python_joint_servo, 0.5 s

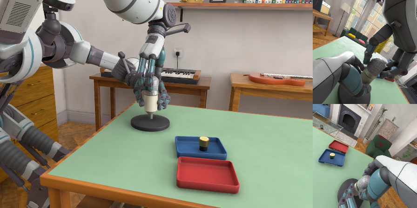R joints -14 146 57 109 111 -109 168, 652 -206 150, 0 0 -100, -27 -96 0, 43, tips 22 26 153, 30 90 155, 6 89 154. L joints 104 30 -78 129 15 -63 137, 648 -202 81, 15 -88 -44, -99 -17 -1, 39, tips 23 -29 153, 31 -88 155, 7 -89 154. Torso joints 268. Camera 780 -1011 323, -13 95 -29, 99 15 3
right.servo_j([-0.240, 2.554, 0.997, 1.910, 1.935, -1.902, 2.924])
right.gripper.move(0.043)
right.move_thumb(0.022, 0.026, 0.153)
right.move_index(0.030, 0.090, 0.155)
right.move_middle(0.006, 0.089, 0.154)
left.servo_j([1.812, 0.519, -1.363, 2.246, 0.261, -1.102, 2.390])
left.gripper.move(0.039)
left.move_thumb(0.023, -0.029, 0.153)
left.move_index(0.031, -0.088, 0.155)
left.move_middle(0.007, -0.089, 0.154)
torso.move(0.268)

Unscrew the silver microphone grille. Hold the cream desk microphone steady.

right.servo_j([-0.204, 2.402, 1.048, 2.155, 1.515, -1.714, 2.264])
right.gripper.move(0.023)
right.move_thumb(0.024, 0.053, 0.146)
right.move_index(0.030, 0.071, 0.150)
right.move_middle(0.006, 0.081, 0.152)
left.servo_j([1.805, 0.520, -1.367, 2.244, 0.261, -1.102, 2.393])
left.gripper.move(0.024)
left.move_thumb(0.022, -0.064, 0.141)
left.move_index(0.029, -0.061, 0.147)
left.move_middle(0.006, -0.074, 0.150)
